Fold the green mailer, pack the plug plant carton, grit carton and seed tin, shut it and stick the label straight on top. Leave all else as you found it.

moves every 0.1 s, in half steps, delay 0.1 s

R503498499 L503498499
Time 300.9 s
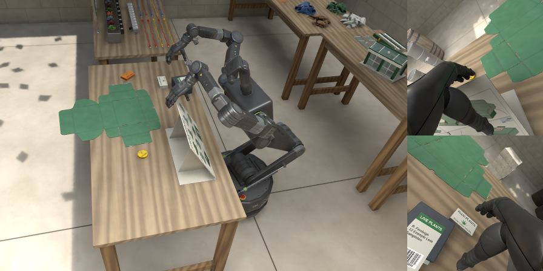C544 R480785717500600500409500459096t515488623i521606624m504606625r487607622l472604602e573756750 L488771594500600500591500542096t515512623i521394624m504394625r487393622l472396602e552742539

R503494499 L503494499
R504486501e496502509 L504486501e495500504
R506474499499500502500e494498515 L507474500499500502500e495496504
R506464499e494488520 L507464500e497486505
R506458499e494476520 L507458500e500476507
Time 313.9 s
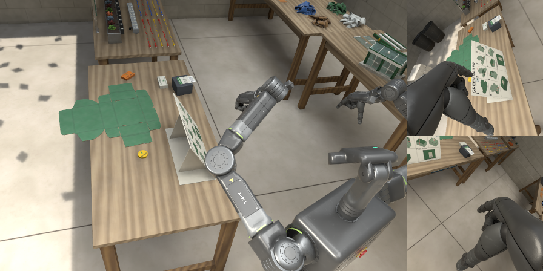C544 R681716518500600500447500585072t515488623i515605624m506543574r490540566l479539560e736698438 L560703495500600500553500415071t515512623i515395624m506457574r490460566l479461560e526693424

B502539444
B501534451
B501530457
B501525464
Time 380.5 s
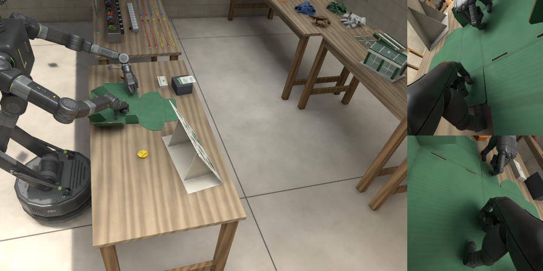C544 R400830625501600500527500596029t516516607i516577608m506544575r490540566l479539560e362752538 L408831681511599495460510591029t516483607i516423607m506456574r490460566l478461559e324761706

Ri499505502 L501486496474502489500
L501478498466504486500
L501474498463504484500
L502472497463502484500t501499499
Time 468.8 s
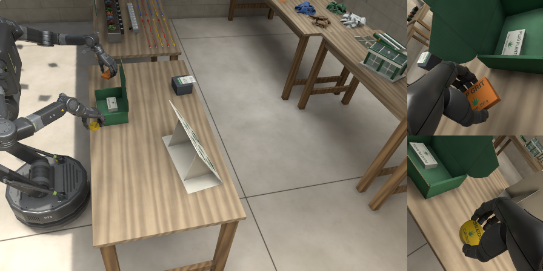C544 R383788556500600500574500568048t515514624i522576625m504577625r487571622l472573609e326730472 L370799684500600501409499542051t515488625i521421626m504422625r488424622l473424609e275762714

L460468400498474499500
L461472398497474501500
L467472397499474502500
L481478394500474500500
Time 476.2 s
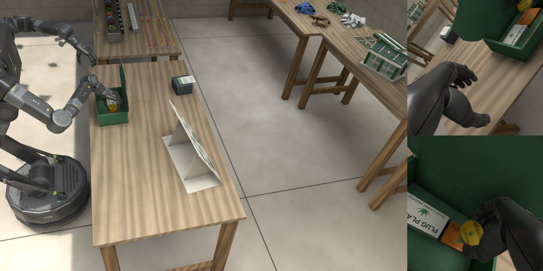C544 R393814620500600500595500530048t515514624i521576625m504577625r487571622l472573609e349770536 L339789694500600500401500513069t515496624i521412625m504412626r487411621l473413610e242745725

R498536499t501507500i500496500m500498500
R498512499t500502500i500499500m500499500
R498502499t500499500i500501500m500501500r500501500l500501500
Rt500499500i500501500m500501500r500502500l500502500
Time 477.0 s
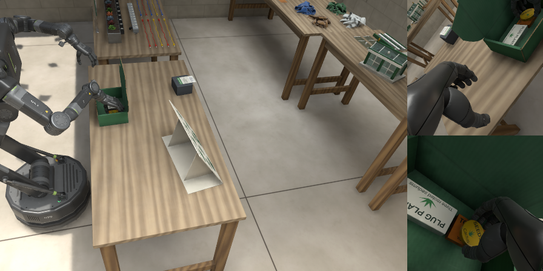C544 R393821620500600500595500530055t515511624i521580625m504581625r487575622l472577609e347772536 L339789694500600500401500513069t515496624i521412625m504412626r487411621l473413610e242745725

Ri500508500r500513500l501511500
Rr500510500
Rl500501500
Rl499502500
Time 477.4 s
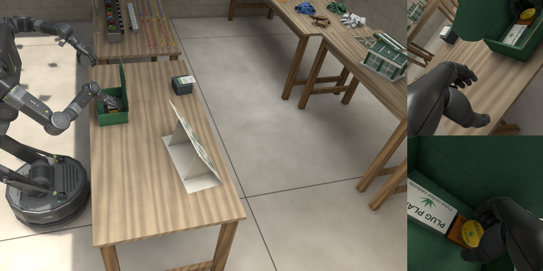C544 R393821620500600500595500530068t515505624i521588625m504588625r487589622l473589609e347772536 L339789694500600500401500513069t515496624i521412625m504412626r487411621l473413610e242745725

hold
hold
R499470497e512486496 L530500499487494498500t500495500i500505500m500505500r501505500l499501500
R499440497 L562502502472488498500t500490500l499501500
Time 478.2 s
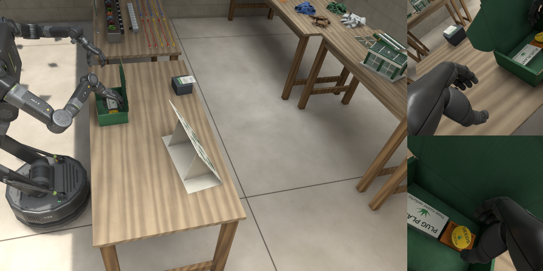C544 R392804620500600500594500533068t515505624i521587625m504588625r487588622l473589609e352766535 L358790695504596472400504500055t515488624i521419625m504418626r488418621l473417611e256758720

R454468483497464505500t500504500i500498500 L575504501466484496500t500499500m500502500l500496498
R440486481497462505500t500499500i500501500 L576504499465484495500t500498500m500502500l500499499
R434504479498464506500e493494454 L575506501467484494500t500494500i500504500m500504500l500501500
R436510480499464504500e492494455 L577506502467484494500t500499500i500501500m500501500l500503500
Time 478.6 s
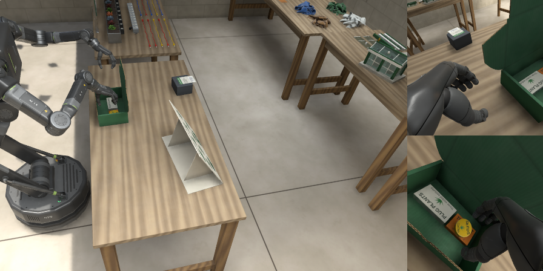C544 R381801617497600497583504556065t515507624i521587625m504587625r487588622l473589609e352764526 L374791694511586450401506488050t515485624i521421625m504420626r488420621l473417609e268765714

R437514478498464506500 L577506502466484496500
R439512480497466505500 L575506501466484496500
R459506486498478503500 L575506501466484496500t500502500
L575508501466484496500
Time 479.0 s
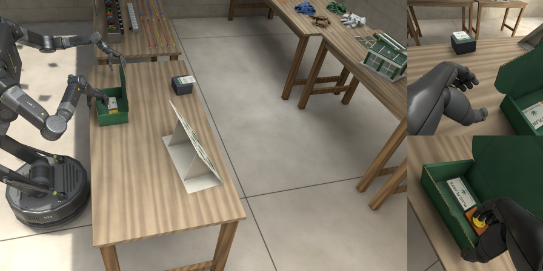C544 R370803613495600494568507573066t515507624i521587625m504587625r487588622l473589609e350764519 L391793694520571432403504476049t515485624i521421625m504421626r488420621l473418609e281768706

L577508502466484496500
L572508501469486496500
L544504499480490498500
hold
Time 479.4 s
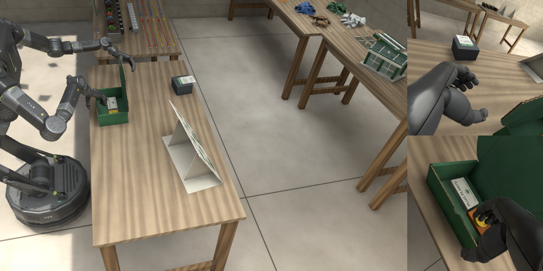C544 R370804613495600494568508573066t515507624i521587625m504587625r487588622l473589609e350764519 L405794694527554421406500467050t515486624i521421625m504421626r488420621l473418609e295767699

hold
L496496499
hold
R501520498 L502506487497500498500
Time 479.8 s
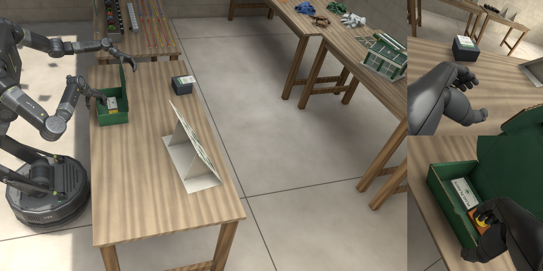C544 R370803613495600494568508573066t515507624i521587625m504587625r487588622l473589609e350764519 L405794694528554421406500466050t515486624i521421625m504421626r488420621l473418609e295768699

R501558498 L507522468491502496500
R498588499500498500500 L509534452485504494500
R498598499503498499500 L509538448483506493500
R499582497 L494532452486506495500
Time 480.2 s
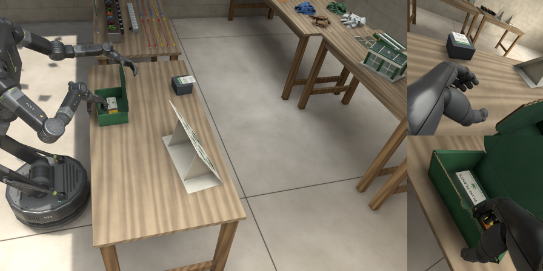C544 R370819613495600495567507574066t515507624i521587625m504587625r487588622l473589609e346769519 L407800686528545415405500469050t515486624i521421625m504421626r488420621l473418609e298770692

R498556496 L469516464492508497500
R498528499 L452504474498508499500
R497512501 L453498477500510500500
L463498472500510500500e468514512
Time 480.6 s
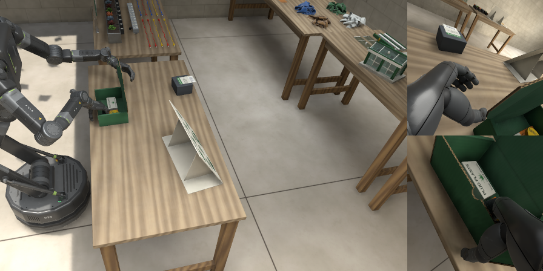C544 R370825613496600496567505574064t515507624i521586625m504585625r487588622l473589609e343771519 L399802680524543413403501474047t515483624i521421625m504421626r488420621l473418609e291776691

Ri500502500m500503501e505498503 L471496468500510500500e474510509
L476490461500510500500t501505501
Ri501504500m500504501 L482482459500512500500t502505501
Ri501505500m500505501 L487476455502510501500t504507501
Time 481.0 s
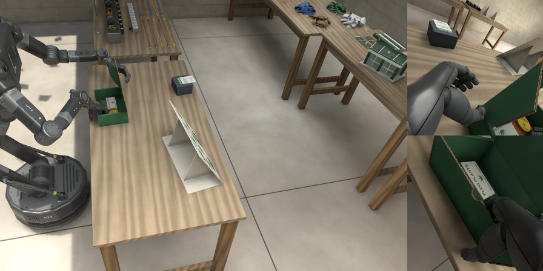C544 R370826614496600497567505574063t515507624i521584625m504584625r487588622l473589609e344771519 L394800674518543411402501481046t512482624i521421625m504421626r488420621l473418609e287777693

L490472454508504503500t505507501
Ri501506500m500506501 L495472455509500501500t504499500i500501500m500501500r500503500l500503500
Rm500506501 L498474457504498501500t503492499i500504499m500502499
Rm501507501 L503480463502494501500t502482497i499508499m500505499r500505500l500505500
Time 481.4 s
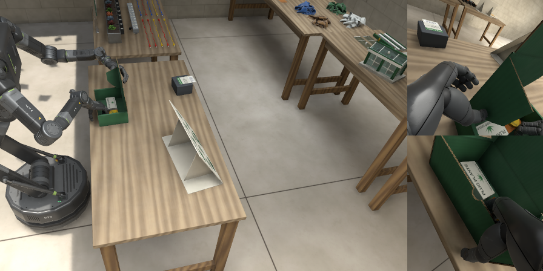C544 R370826613497600497567505574065t515507624i521587625m504586625r487588622l473589609e343771519 L393795665516547413402501483047t514484624i521422625m504421625r488422621l472420609e285778694

Ri500505500 L508484471500492500500t503473494i499513498m500507498
L512490479500492500500t504475494i499512498m500508499r500505500l500505500
L512494482500492500500t503482495i500511498
L513494485500494500500t502488497i500515497m500507499r500505500l500504500
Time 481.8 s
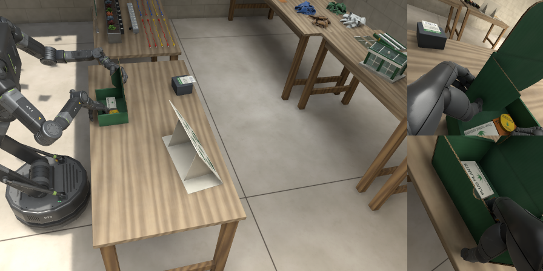C544 R371826613497600497567504574068t515507624i521590625m504589625r487588622l473589609e343771519 L395794661520548414403500477017t515462620i520430624m504429624r488427621l472425609e284779693

Ri501500501 L509496487498496499500t501490497i500517496m501508498r500506500l500506500
Rm500503502 L508496488498496499500t501488496m501508498r500506500l500506500
Ri501499501m500502502 L508496488500496500500t501486495i500514496m500507499r500506500l500506500
Ri501499500 L508496488500496500500t502484494l500505500
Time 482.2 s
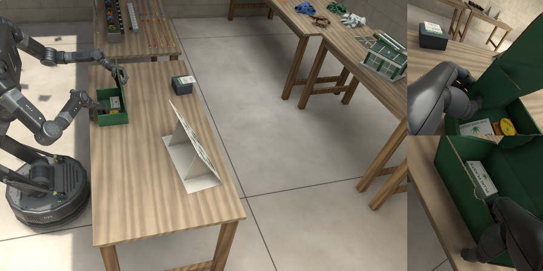C544 R371825614497600497567504574069t515507624i521590626m504590625r487588622l473589609e344771519 L397794660523547415404500474005t515458620i520439623m504436623r488434621l472432609e285780691

Rm500500501 L507496490501496498500t502485494i500512497m500505500r500504500l500504500
L506496492501496498500t502485494i500512497m500505499r500504500l500504500
Ri500498500m500499502 L506498492500496500500t502484492i500514495m500507498r500506498l500503500
Ri500497500 L506498492500496500500t502482492i500515495m500507498l500503500
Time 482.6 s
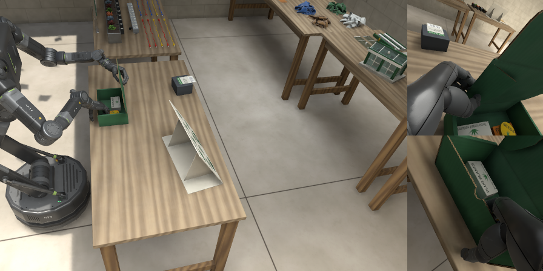C544 R371825614497600497567504574068t515507624i522589626m503590625r487588622l473589609e344771519 L399794659526547416405501470001t514457620i520441623m504439623r488437622l472437609e285780691

L506498492t502481491m501507498l500503500
R492510494m501499501 Lt501490496i500507498m500503499r500502500l500501500
L499498494t500500499i500499500m500499500r500499501l500498500
Rm502499501 L495498497t500501500m500498500r500498501l500497500
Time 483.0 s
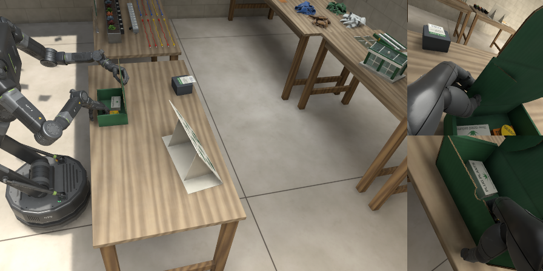C544 R371825614497600497567504574067t515507624i522587626m503589626r487588622l473589609e344771519 L400794659528547416405501469002t514457621i520441624m504439624r487438622l472439609e285780690

Ri499500500m502498501 L492498497t500502500i500498500m500498500r500498500l500496500
L493500500t500502500i500498499m500498499r500497500l500496500
L492500504t501502500i500498499m500498499r500497499l500496500
Rm502497501 L489498512t501514502i500491500m500491500r501495499l500490500
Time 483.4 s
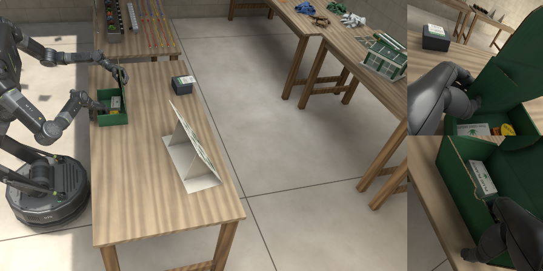C544 R371825613497600497567504574067t515507624i521587626m504589626r487588622l473589609e343771519 L398794659527547416405501469010t513461621i520436624m504435624r487433622l472434609e284780691

L486498524t502526503i500482501m500483501r501489499l500487500
L485496536t502535502i500474501m500478501r501481499l500485500
Rm501496501 L485492543t502532500i501481501m500483501r500483500l501487500
Rm501496500 L485486553506500502500t500514500i501493500m500493500r499488500
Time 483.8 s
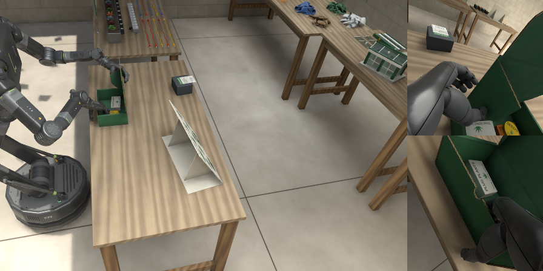C544 R371825613497600497567504574067t515507624i521587626m504589626r487588622l473589609e343771519 L396793665527547416405501469066t516494624i520412625m504414625r488416621l472417609e282779694

L487480564518500505500t499501500m500499500r499496500
Rm501495500 L492480558522500508500t499495501i500502500
Ri501500500 L496488531514500505500l500499500
hold
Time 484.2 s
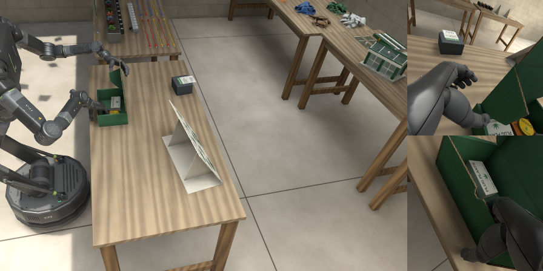C544 R371825614497600497567504574066t515507624i520587626m505587625r487588622l473589609e343771519 L394790676525557422405500469067t515495624i521413625m504412625r487412621l473413609e281775700

Lt500499500l500498500
Rm500497501 Ll500498500
Ri502500500
R493490495m499497501 L482496495506502502500
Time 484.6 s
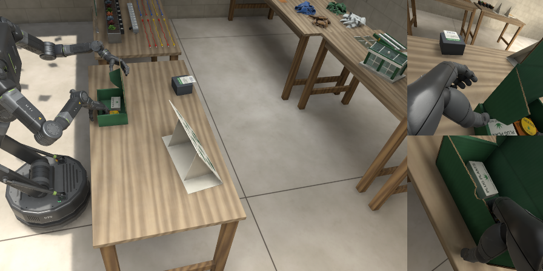C544 R371825614497600497567504574066t515507624i521587626m505587625r487588622l473589609e344771519 L394790676525558422405501469066t515494624i521413625m504412625r487412621l473411609e281775700

R493448495 L447492488518508503500
R500408493t500505500i500496500m499495500r500496500l500497500 L420488482529514503500
R507390486502502501500i499496500m500494499l500497500 L408486478534516504500
R516400470508506506500i499495500m500495499r500496500l500498500 L405488476534516507500
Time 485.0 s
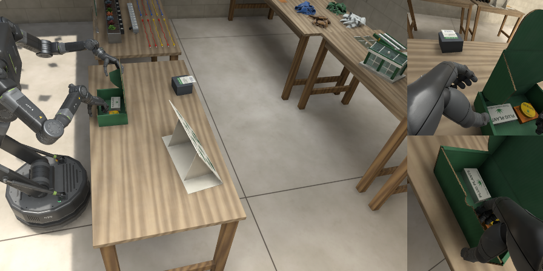C544 R371811612495600496568506574059t515510624i522584626m504582626r487585622l473584611e347766517 L380789674518571432403503477066t515494624i521413625m504412625r487412621l473411609e271773706

R527422453519512511500t500504500i499495500r500495500l499502499 L407490477534514507500
R538444441527518514500t500502500i500499500l499500498e485462424 L414490470533514506500
R545464431530520516500t500510500i500496500m500497500l499499498 L419492456533516506500
R550472428531522514500t500499500i500499500m500500501l499503498 L437500437534516507500
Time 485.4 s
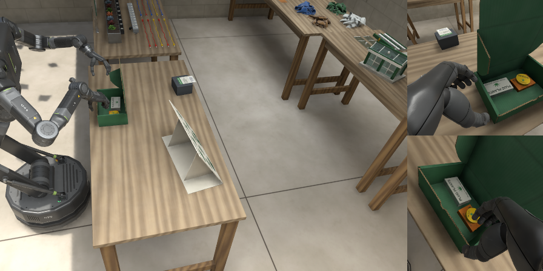C544 R378798602487598513575501566051t515514625i521581626m504579625r487581622l473582610e345759503 L362788668509586449401503487066t515494624i521413625m504412625r487412621l473411609e261768713

R551476426531522514500t500506500i500495500m500499500l499500499 L465508420534516507500
R551478426531520514500t500497500i500500499m500502500 L491510407533516506500
R551480426530520516500i500501500 L508514404533514506500
R554480433530520516500i500502500 L516520406533514506500
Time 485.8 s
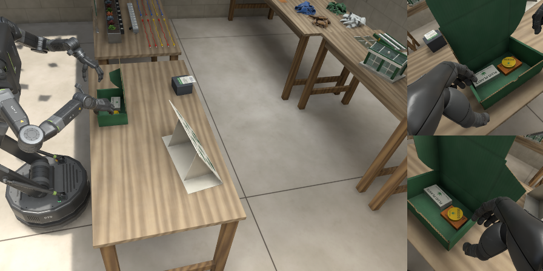C544 R388794588481591537584496554048t515515625i521579625m504579625r487580622l472582609e338752489 L358791651501596471400500498066t515494624i521413625m504412625r487412621l473411609e272772707

R561482443531520514500 L520530412533516506500
R572488460531520514500 L525544425533516506500
R579494481530520513500 L529562444534514504500
R582502501531522514500 L525578467529512503500
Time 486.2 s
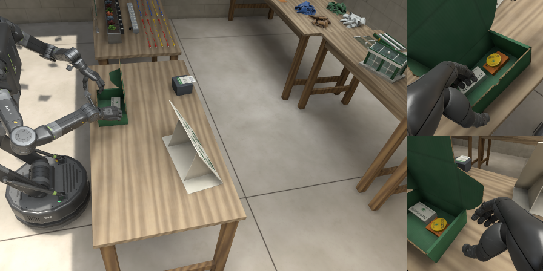C544 R403791580478578558591495541051t515514625i521580625m504580625r487580622l472582609e336751487 L363800636495600494400495508066t515494624i521413625m504412625r487412621l473411609e288776694

R582506515531522514500 L514588487
R580508521530520513500 L504592501e482518490
R576508523529520515500 L498590503
R582508525525518513500 L495580504
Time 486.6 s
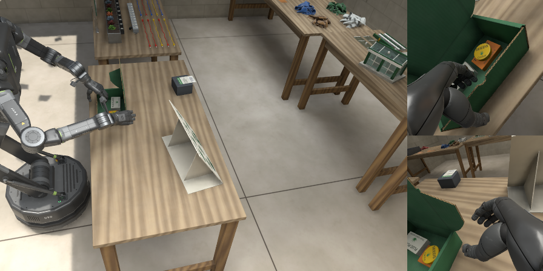C544 R420792584480561577596498526051t515514625i521580625m504580625r487580622l472582609e340760498 L365819635493600501401493511066t515494624i521413625m504412625r487412621l473411609e287779691

R591506526517512507500 L497556501
R577512533511506502500 L499530502
R538524543512500504500 L499512502500500500500
R500538549515498503500 Lm500499501
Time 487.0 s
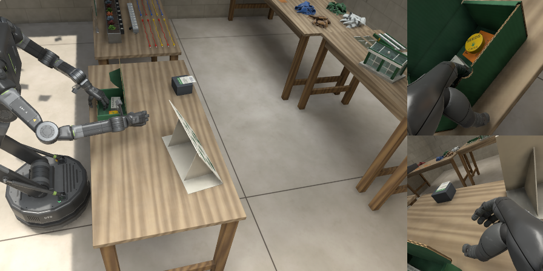C544 R434795591481551584598500522051t515514625i521580625m504580625r487580622l472582609e348764515 L366826635495600501401495511064t515494624i521415625m504414625r487412621l473411609e284781690

R485542550518496503500 Li500497501
R476534539515496503500
R460522519508494503500e481520496 Li501496501m500498501
R448512501502492501500e476512469
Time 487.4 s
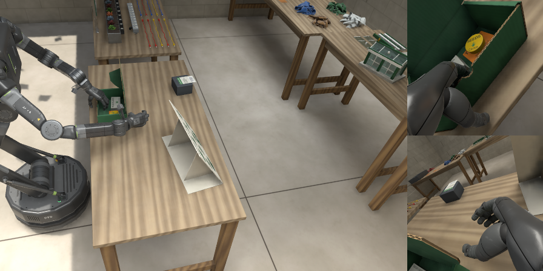C544 R429802599477542588597500525051t515514625i521580625m504580625r487580622l472582609e346770522 L366826635496600501401496511064t515494624i521415626m504414625r487412621l473411609e284781690

R448506498500490500500e475510466 Li501495500
R452500506500490500500e480510476
R457498514500488500500e485506483 Li501494499
R461492522500488500500t500495500
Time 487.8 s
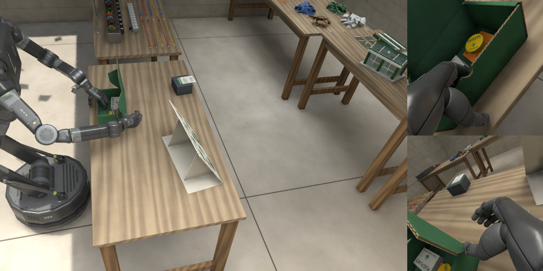C544 R419802599471542586595500532046t514519624i521580625m504580625r487580622l472582609e341772516 L366826635496600501401496511064t515494624i521415626m504413625r487412621l473411609e284781690

R465486527500490500500t501493500 Lm500497500
R469480527498488499500 Li500494500m500497501
R475476526492486497500t503492501
R483474525489484495500t504493501
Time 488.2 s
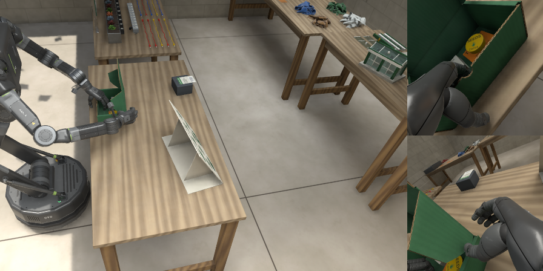C544 R413799603465544582592500540050t513515624i521580625m504580625r487580622l472582609e342771515 L366826635496600501401496511066t515494624i521412625m504413625r487412621l473411609e284781690

R485476521487482494500 L496510502m501497501
R486470520483486493500t504497500
R482458519474492489500t504499500 Li500497500
R477450516468498483500t503501500
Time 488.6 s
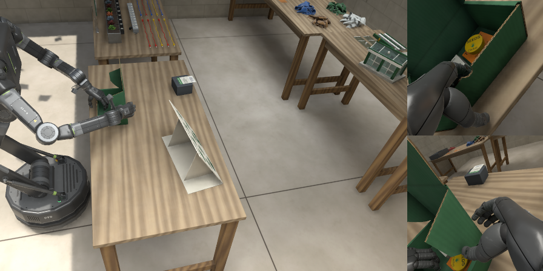C544 R410794607460557572587500549055t515509624i521580625m504580625r487580622l472582609e346765513 L366826635496600501401496511066t515494624i521411625m504413625r487412621l473411609e284781690

R468450507469500478500t503502500 Lm500496501
R463458501472502478500t502501500i500499500r500498500l500499500 Li500498500
R458470498475502476500t501508500i500495500m500498500r500494500l500494500
R455480495477502474500t501515499i500491499m500495499 Li500499500
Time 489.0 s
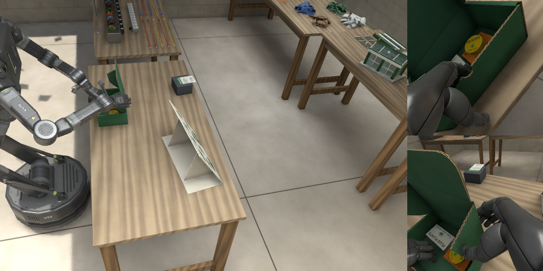C544 R403786606472576559588496548056t515511624i521582626m504581626r487578622l472580609e348756504 L366826635496600501401496511066t515494624i521411625m504413625r487412621l473411609e284781690

R452492496478502472500t501520498i500488499m500494499
R461498497483502479500t502514498i500489499e490490479 Lm501495501
R478502497491500489500t502508499i500489499m500493499r500496500l500496500
Rt502500500i500492499r500495500 Li500499500m501494502
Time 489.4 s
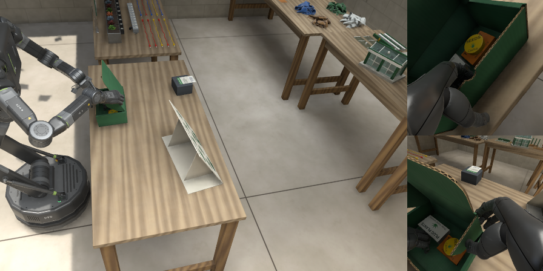C544 R397786605485586549587487548039t514524623i521578625m504578625r487574622l472575609e346753500 L366825635497600501401497511066t515494624i521412625m504414625r487412621l473411609e284781690

Rt501497500i500494499m500496499
Rt501496501m500497500
Rt502496501i500496500 Lm500493502
R489504498500500500500t502496501i500497500m500498500 Lm500492502
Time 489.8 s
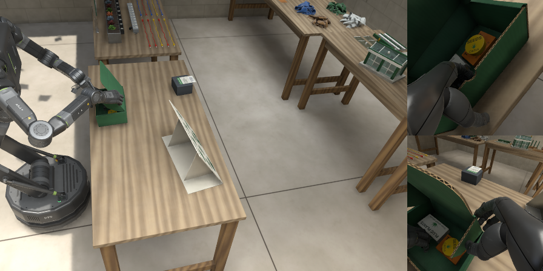C544 R397786605485586549587488548041t513521624i521576625m504577626r487570622l472572609e346753500 L366825635497600501401497511065t515494624i521412625m504415625r487412621l473411609e284781690

R471516492501502496500t502496500i500498500
R455528488502502494500 Lm500491502
R456536487 Li499499500
R469534488501500498500t503499500m500496499 L493498503500500500500
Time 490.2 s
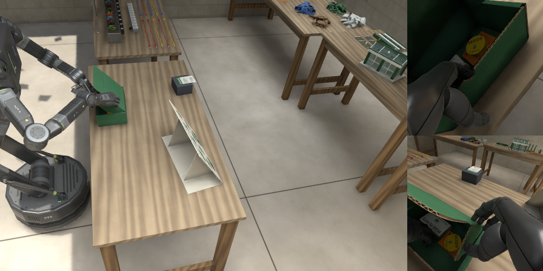C544 R391790602489586550587484547046t512517624i521577625m504579626r487570622l472572609e341756495 L365826634496600501401496511065t515494624i521412625m504414625r487412621l473411609e284781689

R483524496 L489456502497500486500m500490501
L482420502495502472500i500501500
L471410504493504464500m500504499
L452428506493508464500m500507499e435492545
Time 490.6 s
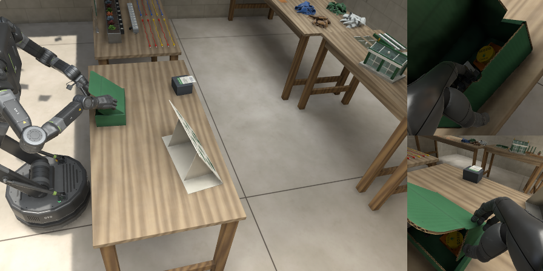C544 R389792602490586551586482548047t514515624i521575625m504578625r487570622l472572609e339756494 L363814634513599499402513512070t515494624i520412625m504406626r487412621l473411609e277781694

Rt501501500 L424452508494516469500e413482559
L412472522496526478500t500506500i500494500m500497499r500494500l500494498e406460576
L425482555500534490500t500512500i500489500m500490500r500488500l500490496
L449484581503538499500t500516499i500487500m500485500r500484500
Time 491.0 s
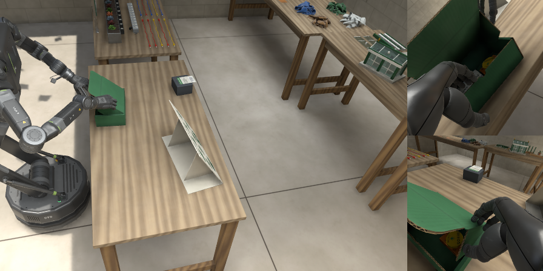C544 R388792602490586551586482548047t514515624i521575625m504578625r487570622l472572609e339757494 L348806639528596493408529528077t515499624i521407626m504407625r487407621l473406608e260773709

L461476592502538504500l500492496
R501508498 L461466588503538507500i500496500l499494497
R495514497500500500500 L461454578503536507500i500497500
R490520493499500497500 L463444564502534504500
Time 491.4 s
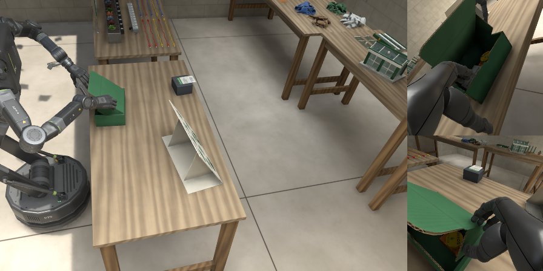C544 R388793602490586551586482548047t514514624i521575625m504577625r487570622l472572609e339757494 L340800656523597489418525552096t515510623i521397625m504396625r487395621l472398604e252746726

R491524492 L470430547502534504500
R493526493 L481422524502534504500
R494528491 L504424483504536505500
R493528493t501499500i500505500m500502500r500510500l500509500 L526436448504538505500
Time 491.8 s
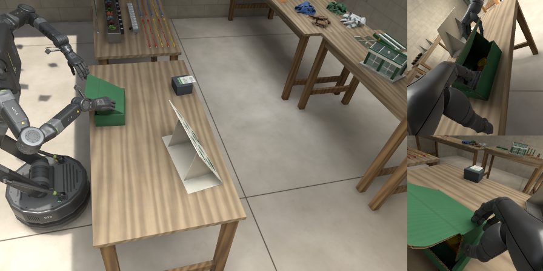C544 R386796601491586551586480548046t514515624i521575625m504577625r487570622l472572609e337758493 L336786661518597486432522570096t515510623i521398625m504396625r487395621l472397603e250732730

L538456420504540505500
Rm500502500 L541474409504538505500
Rm499502500l500503500 L539492405505538503500e620536466
R502506497 L536504406503536502500e618532455
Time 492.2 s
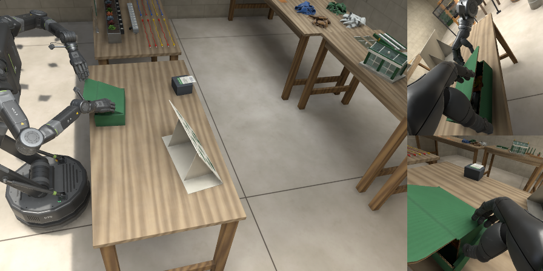C544 R386798601491586551586481548050t515514624i521579625m504580625r487579622l472581609e336759493 L344780644510598485453518587096t515510623i521398625m504396625r487395621l472397603e273739726

L533510406502536504500e614528447
Rm499499501 L528510410502534504500
L518506442502522501500
Rm500498501 L506502477
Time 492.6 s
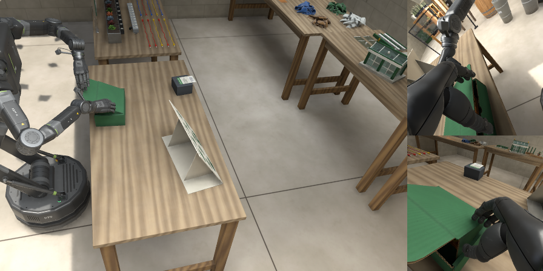C544 R386798600491586551586481548051t515514624i521579625m504582625r487580622l472582609e336759493 L350782627504599485474515595096t515510623i521398625m504396625r487395621l472397603e293744716

hold
Rm500497500 L496498502500500500500
hold
Rm500496500
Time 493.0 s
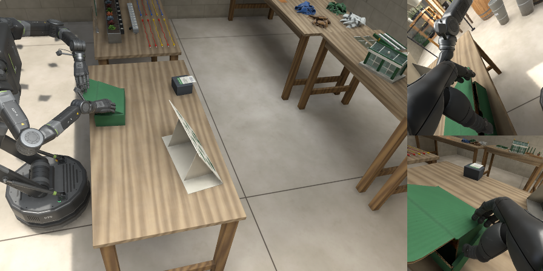C544 R386798600491586551586481548052t515514624i521579625m504582626r487580622l472582609e336759493 L350782627504599485474515595096t515510623i521398625m504396625r487395621l472397603e294744716

L495510504500504500500
Rm500495500 L488528511500510500500
R515498513496500502500 L480550511498512499500
R548484536486496503500 L477566506498510496500
